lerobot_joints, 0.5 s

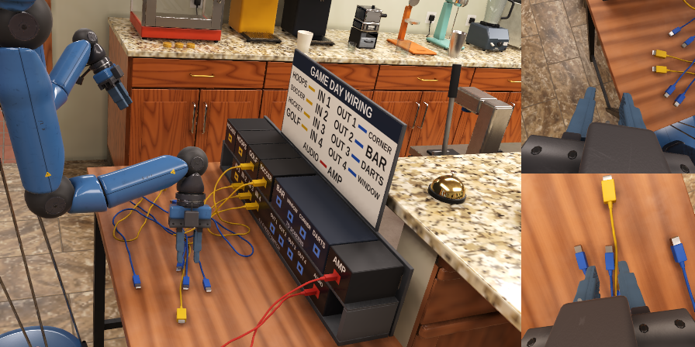R joints -9 1 102 -23 -109 103, 423 -242 870, -7 -38 -92, -98 18 -1, 28. L joints 57 2 118 40 -112 -65, 382 440 992, 52 -29 -81, -46 -89 2, 34. Torso joints 738. Base. Camera 81 -1300 1662, 38 81 -44, 92 -36 14
{"right_j1.pos": -9.4, "right_j2.pos": 1.2, "right_j3.pos": 101.8, "right_j4.pos": -23.0, "right_j5.pos": -109.3, "right_j6.pos": 103.2, "right_grip.pos": 30, "left_j1.pos": 57.0, "left_j2.pos": 2.4, "left_j3.pos": 118.5, "left_j4.pos": 39.6, "left_j5.pos": -112.3, "left_j6.pos": -65.3, "left_grip.pos": 36, "t1.pos": 737.7, "forward.pos": 0.0, "left.pos": 0.0, "turn_left.pos": 0.0}

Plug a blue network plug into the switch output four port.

{"right_j1.pos": -8.0, "right_j2.pos": 1.7, "right_j3.pos": 96.1, "right_j4.pos": -21.9, "right_j5.pos": -106.4, "right_j6.pos": 108.8, "right_grip.pos": 30, "left_j1.pos": 57.0, "left_j2.pos": 2.4, "left_j3.pos": 118.5, "left_j4.pos": 39.6, "left_j5.pos": -112.3, "left_j6.pos": -65.3, "left_grip.pos": 36, "t1.pos": 737.7, "forward.pos": 0.0, "left.pos": 0.0, "turn_left.pos": 0.0}
